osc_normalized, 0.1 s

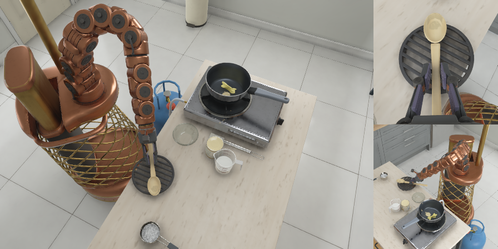R 248 -485 49, -12 -68 -72, -99 17 0, 20. Camera 223 -995 1085, 18 51 -84, 94 -33 0

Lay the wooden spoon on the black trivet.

[-0.002, 0.000, -0.014, 0.000, 0.000, 0.000, 1.00]
